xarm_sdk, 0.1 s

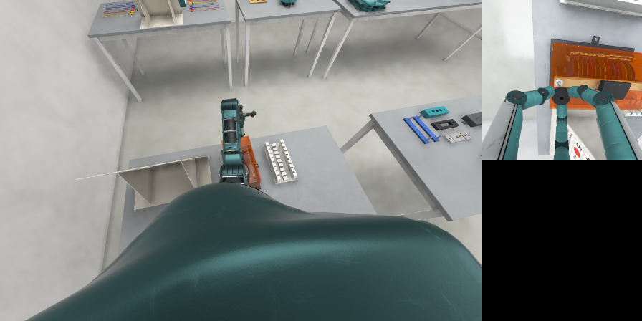R 582 -128 985, -8 5 -100, -88 47 9, 23, tips 0 -21 152, 17 10 152, -16 9 152. Base. Camera 92 -18 1674, 44 -13 -89, -28 -96 0
arm.set_servo_cartesian([582.2, -127.9, 984.7, 174.6, 0.1, -118.3])
arm.set_gripper_position(134)
arm.move_thumb(0.0, -21.2, 151.9)
arm.move_index(17.2, 9.9, 152.3)
arm.move_middle(-16.2, 9.4, 152.4)
base.move(0.0, 0.0, 0.0)

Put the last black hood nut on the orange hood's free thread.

arm.set_servo_cartesian([582.0, -127.4, 980.0, 174.7, 0.2, -118.3])
arm.set_gripper_position(48)
arm.move_thumb(0.0, -11.5, 147.5)
arm.move_index(3.1, 1.5, 144.8)
arm.move_middle(-2.3, 1.0, 145.1)
base.move(-0.1, 0.0, 0.0)
